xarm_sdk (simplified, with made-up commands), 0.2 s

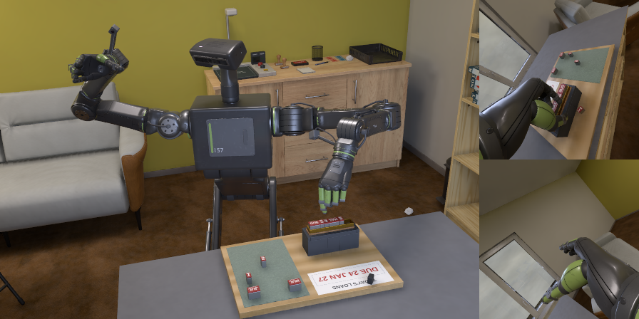R 380 -315 526, 83 55 -2, 54 -81 22, 96, tips 15 -12 123, 21 106 124, 4 106 125, -13 107 122, -28 104 102. L 471 302 128, 0 -4 -100, -89 45 -2, 12, tips 15 -28 124, 15 -66 125, 6 -43 74, -10 -40 66, -21 -39 60. Base. Camera 1630 185 820, -90 -9 -42, -7 100 -6
right.set_servo_cartesian([380.5, -315.5, 525.7, 94.9, -77.1, 118.9])
right.set_gripper_position(850)
right.move_thumb(14.9, -12.0, 123.1)
right.move_index(21.1, 105.6, 124.2)
right.move_middle(3.9, 106.3, 125.3)
right.move_ring(-12.6, 106.7, 121.6)
right.move_little(-28.2, 104.4, 102.2)
left.set_servo_cartesian([470.9, 301.9, 128.2, -178.9, -2.0, -117.0])
left.set_gripper_position(103)
left.move_thumb(14.9, -28.1, 124.1)
left.move_index(15.4, -66.2, 125.1)
left.move_middle(5.9, -43.4, 73.9)
left.move_ring(-9.7, -40.2, 66.1)
left.move_little(-21.1, -38.8, 59.6)
base.move(0.0, 0.0, 0.0)

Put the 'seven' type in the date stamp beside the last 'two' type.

right.set_servo_cartesian([380.5, -315.3, 525.7, 94.9, -77.1, 118.8])
left.set_servo_cartesian([467.8, 296.9, 124.3, -179.0, 0.5, -126.0])
left.set_gripper_position(104)
left.move_thumb(15.0, -27.9, 124.2)
left.move_index(15.3, -66.4, 125.1)
left.move_middle(5.7, -43.5, 74.1)
left.move_ring(-9.7, -40.3, 66.2)
left.move_little(-21.7, -39.6, 58.8)
base.move(-0.1, 0.0, 0.0)
